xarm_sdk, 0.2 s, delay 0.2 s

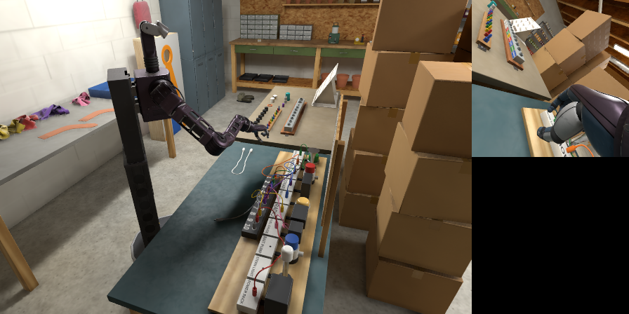R 583 -124 125, 39 -12 -91, 92 9 38, 18, tips 12 18 105, 13 61 105, 6 37 62, -9 34 56, -18 33 50. Base. Camera -62 -1421 838, 30 81 -50, 94 -35 -2
arm.set_servo_cartesian([583.2, -124.1, 124.7, 157.3, 8.6, 92.3])
arm.set_gripper_position(190)
arm.move_thumb(12.3, 18.2, 104.8)
arm.move_index(12.7, 61.1, 105.4)
arm.move_middle(5.7, 36.6, 61.7)
arm.move_ring(-8.6, 33.8, 55.5)
arm.move_little(-18.2, 32.8, 50.2)
base.move(0.0, 0.0, 0.0)

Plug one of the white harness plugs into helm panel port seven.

arm.set_servo_cartesian([536.1, -67.6, 110.2, 162.8, -19.5, 81.4])
arm.set_gripper_position(183)
arm.move_thumb(12.5, 18.3, 104.8)
arm.move_index(12.7, 60.6, 105.5)
arm.move_middle(5.7, 36.6, 61.9)
arm.move_ring(-8.7, 33.7, 55.0)
arm.move_little(-18.0, 32.8, 50.3)
